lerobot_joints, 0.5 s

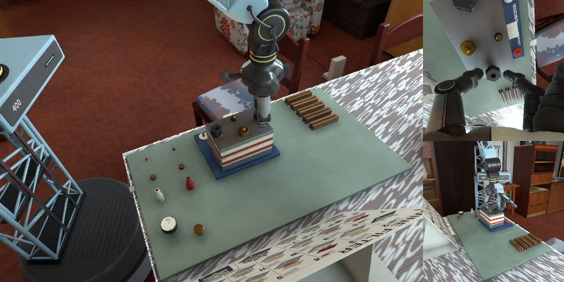R joints 18 48 25 92 -19 44 -80, 786 11 161, 0 9 -100, -5 99 9, 43, tips 0 -34 176, 30 125 157, 0 32 178, -30 125 157. Torso joints 547. Base. Camera 719 -607 709, -9 68 -73, 100 3 -9
{"j1.pos": 18.1, "j2.pos": 47.9, "j3.pos": 24.9, "j4.pos": 92.5, "j5.pos": -18.7, "j6.pos": 44.2, "j7.pos": -80.3, "grip.pos": 28, "thumb_x.pos": 0.0, "thumb_y.pos": -34.2, "thumb_z.pos": 175.9, "index_x.pos": 30.3, "index_y.pos": 124.7, "index_z.pos": 156.9, "middle_x.pos": 0.0, "middle_y.pos": 31.9, "middle_z.pos": 178.3, "ring_x.pos": -30.3, "ring_y.pos": 124.6, "ring_z.pos": 156.8, "t1.pos": 547.3, "forward.pos": 0.0, "left.pos": 0.0, "turn_left.pos": 0.0}

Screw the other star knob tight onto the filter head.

{"j1.pos": 19.3, "j2.pos": 48.7, "j3.pos": 26.9, "j4.pos": 91.9, "j5.pos": -20.9, "j6.pos": 45.6, "j7.pos": -87.7, "grip.pos": 28, "thumb_x.pos": 0.0, "thumb_y.pos": -33.9, "thumb_z.pos": 176.0, "index_x.pos": 30.3, "index_y.pos": 124.6, "index_z.pos": 157.6, "middle_x.pos": 0.0, "middle_y.pos": 31.9, "middle_z.pos": 178.5, "ring_x.pos": -30.3, "ring_y.pos": 124.3, "ring_z.pos": 156.8, "t1.pos": 547.3, "forward.pos": 0.0, "left.pos": 0.0, "turn_left.pos": 0.0}
